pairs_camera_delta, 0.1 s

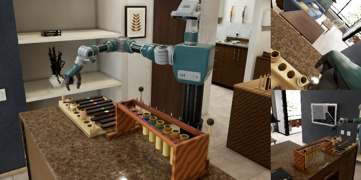R -364 -14 1536, -1 95 32, -75 20 -63, 27, tips 15 18 124, 15 76 125, 7 44 75, -10 40 66, -21 39 59. Base. Camera 663, 1 -95 -32

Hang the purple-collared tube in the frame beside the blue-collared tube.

position x=-31 y=+11 z=+42 rotation rx=+0.0 ry=+1.9 rz=+0.6 grip=+1 thumb thumb_x=+0 thumb_y=+0 thumb_z=+0 index index_x=+0 index_y=+0 index_z=+0 middle middle_x=+0 middle_y=+0 middle_z=+0 ring ring_x=+0 ring_y=+0 ring_z=-1 little little_x=+0 little_y=+0 little_z=+0
